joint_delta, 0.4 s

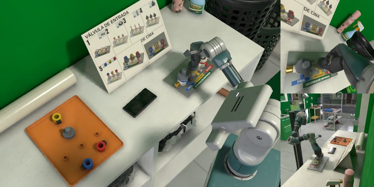R joints -20 39 51 106 29 -80 23, 322 -621 1003, 3 -2 -100, 61 -79 3, 6, tips 8 31 124, 16 59 126, 7 45 69, -10 41 62, -22 41 57. Torso joints 811. Base. Camera 147 392 2127, 23 -54 -81, -91 -41 1

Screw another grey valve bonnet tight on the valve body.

R500500500500498498502507t508496500i499506500m500500501r500500501l500500500 B500500500
